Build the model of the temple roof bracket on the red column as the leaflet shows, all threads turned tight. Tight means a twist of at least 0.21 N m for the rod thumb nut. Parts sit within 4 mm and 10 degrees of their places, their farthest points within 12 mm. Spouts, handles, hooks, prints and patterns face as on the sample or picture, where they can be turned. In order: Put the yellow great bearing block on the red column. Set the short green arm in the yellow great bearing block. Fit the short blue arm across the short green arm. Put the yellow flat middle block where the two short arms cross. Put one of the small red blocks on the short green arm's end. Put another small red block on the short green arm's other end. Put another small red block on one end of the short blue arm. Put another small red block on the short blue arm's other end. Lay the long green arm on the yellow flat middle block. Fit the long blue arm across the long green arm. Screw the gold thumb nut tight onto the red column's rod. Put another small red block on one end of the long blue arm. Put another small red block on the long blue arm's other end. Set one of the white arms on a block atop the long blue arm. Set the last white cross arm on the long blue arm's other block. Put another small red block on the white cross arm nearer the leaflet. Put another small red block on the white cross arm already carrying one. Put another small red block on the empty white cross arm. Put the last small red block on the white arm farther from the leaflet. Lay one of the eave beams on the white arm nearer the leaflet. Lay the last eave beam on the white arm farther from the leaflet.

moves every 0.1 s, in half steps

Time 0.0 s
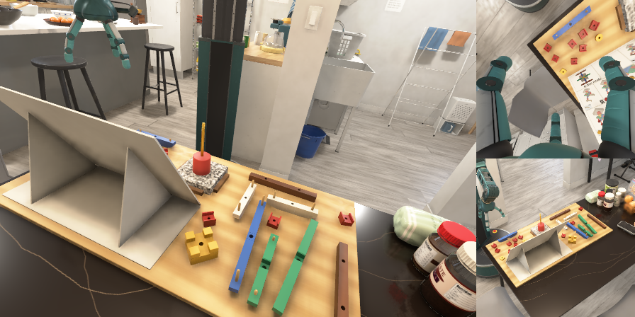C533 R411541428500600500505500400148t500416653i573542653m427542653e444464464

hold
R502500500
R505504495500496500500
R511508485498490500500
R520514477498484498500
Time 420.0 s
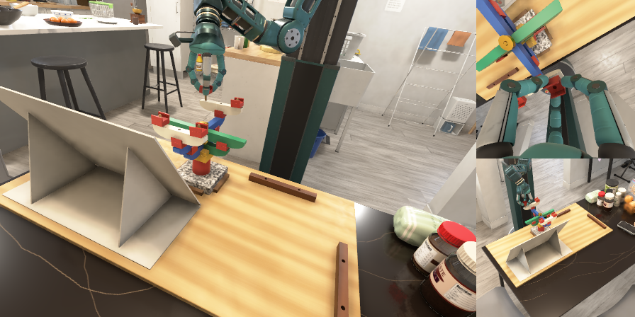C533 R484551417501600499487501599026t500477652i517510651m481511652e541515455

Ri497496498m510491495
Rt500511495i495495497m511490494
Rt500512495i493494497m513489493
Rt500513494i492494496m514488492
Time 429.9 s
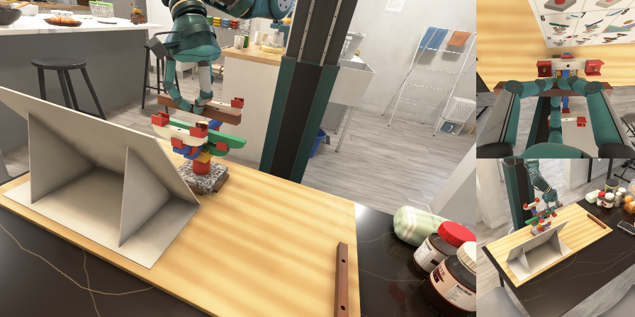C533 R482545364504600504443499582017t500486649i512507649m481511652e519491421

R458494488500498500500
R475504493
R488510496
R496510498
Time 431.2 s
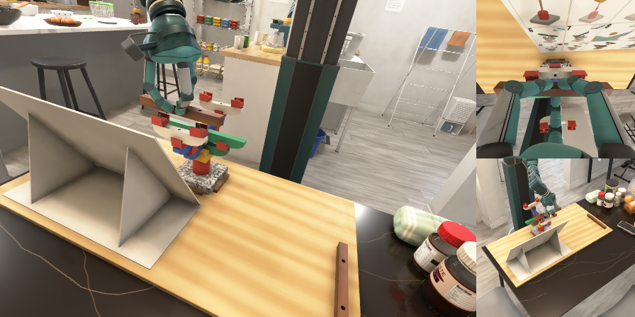C533 R476547363503600507441496581017t500486649i512507649m481511652e513482417

R499512496508492504500
R499512498
R500510500
R501512502
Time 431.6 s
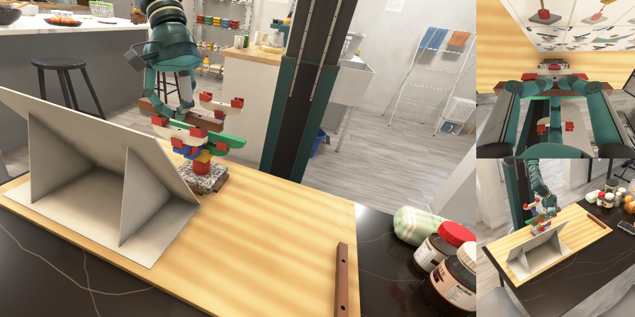C533 R476549362501600509439493579017t500486649i512507649m481511652e512479415

R500516503497500500500
R500520503496500501500
R498516501
hold
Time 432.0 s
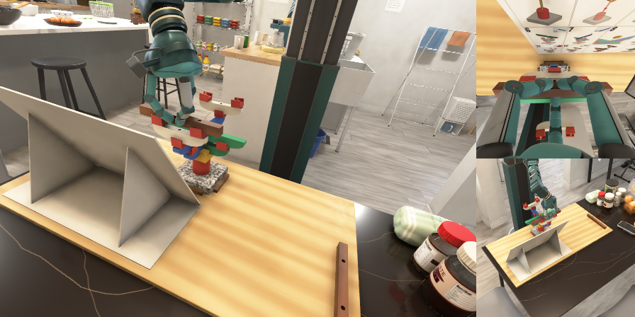C533 R476552363501600507439495579016t500486648i511506649m480511652e512480416

hold
R500510500497496500500
R501514502496492501500
R501516502496494501500
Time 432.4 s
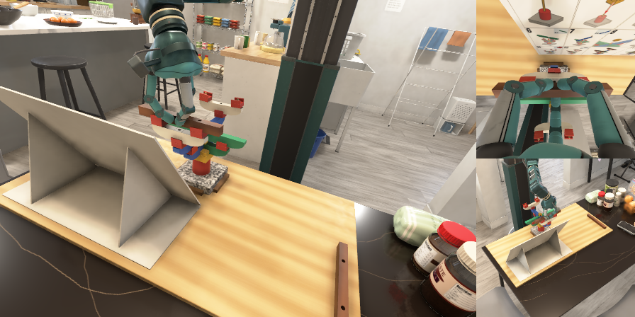C533 R476552363500600505437496578015t500487648i511506648m480511652e512480416

hold
R501510502
R501506502i491495495
hold
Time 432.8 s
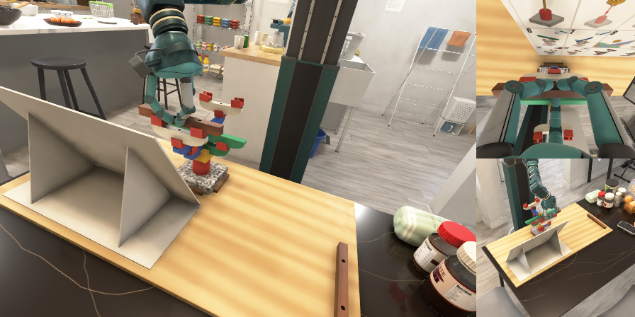C533 R475553362500600504437497577015t500487648i510506648m480512652e512480416

hold
hold
Rt500502499i493496496m518490491
Rt500496502i501500500m510494496
Rt500489504i509505503m501500499
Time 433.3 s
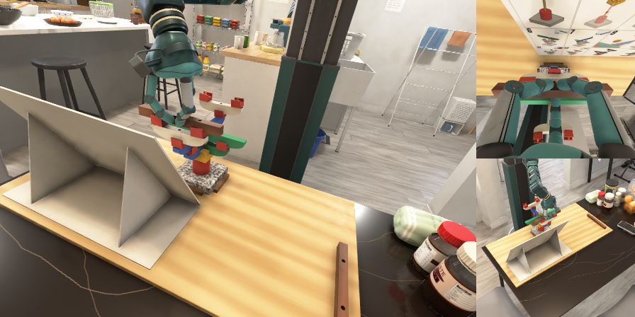C533 R476553363500600504437497577016t500486648i510506648m480512652e512481416

Rt500487504i512507504m498501500
R500504500t500489503i512507504m497502500
Rt500495502m497502501
Rt500499500i502501501
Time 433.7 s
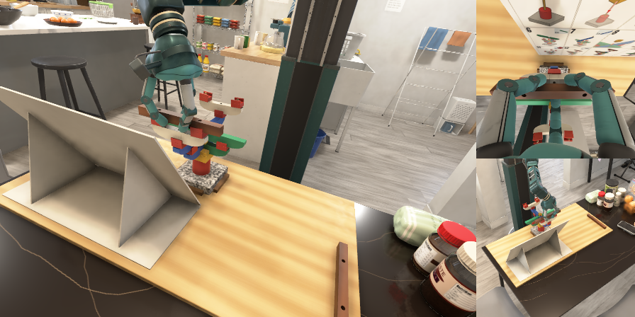C533 R476553363500600505437497577037t500473653i523513652m478513652e513481417

Rt500501500m500500501
Rm501500500
hold
hold
R500486500t500495500i505503500m495503500
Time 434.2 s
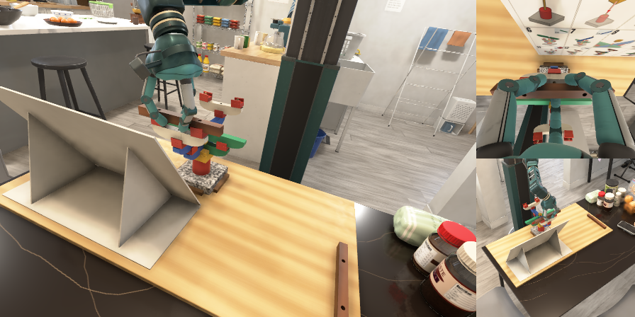C533 R476553363500600504437497577036t500474653i523513652m477513653e513481417

R501470502t500492500i507504500m493504500
R505462507
R508464511497502500500
R511476519496502501500
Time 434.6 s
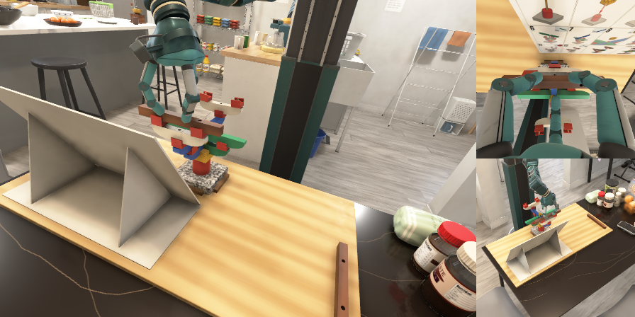C533 R476547364500600504437497578051t500466653i529517653m471517653e515485419

R512490524496504501500
R511498522497504500500
R509498516497502500500
hold
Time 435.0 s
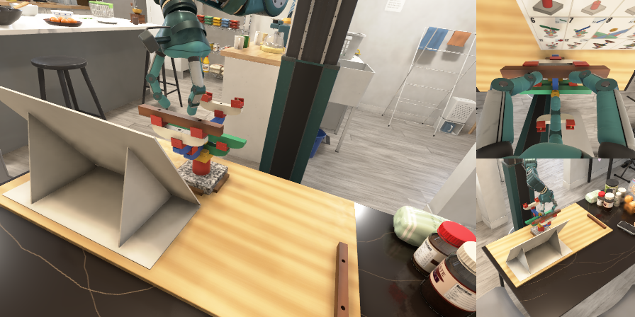C533 R478545368500600501439499579052t500466653i530517653m471517653e518492424

hold
hold
hold
hold
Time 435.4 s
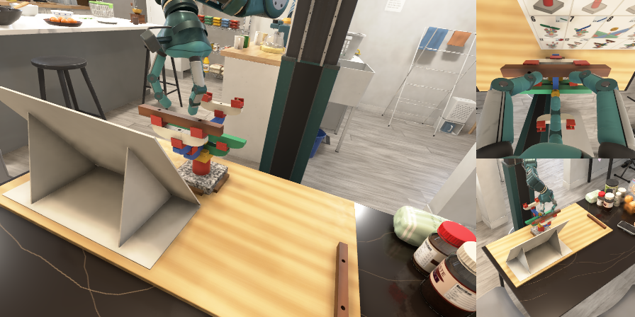C533 R479545368500600501439499579052t500466653i530517653m471517653e518492424

R498506501
R498512501497502500500
R498516501
R500514503
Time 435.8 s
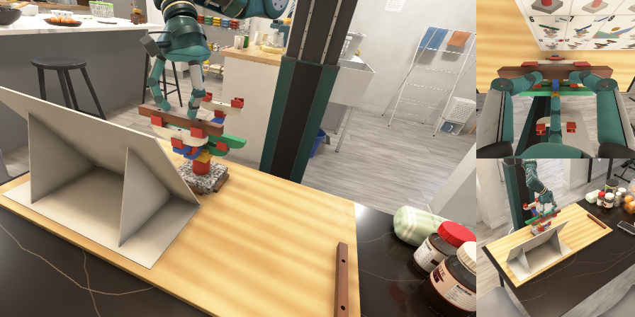C533 R478547368500600499439501579052t500466653i530517653m471517653e518493425

R500512500
R500514500
R500516500
R501518502
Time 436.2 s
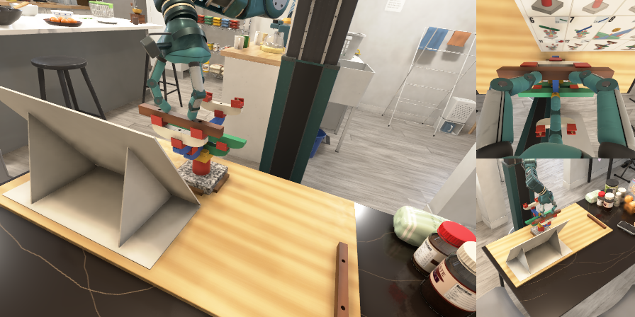C533 R478548368500600498439501579052t500465652i530517652m471517653e518493425

Rt500501500
hold
R500512500
R501508502
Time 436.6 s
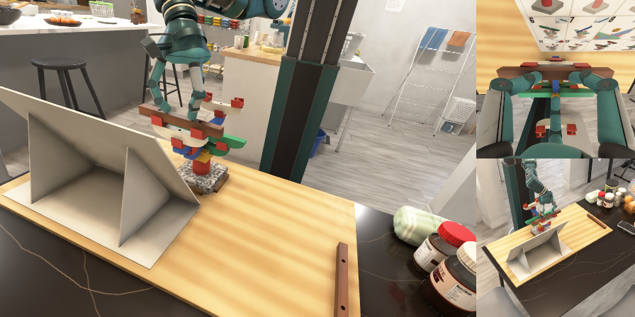C533 R478548368500600498439501579052t500465652i529517652m471517653e518493425

R501500502
R500492503
R500486500t500501500i500500501
R500482500
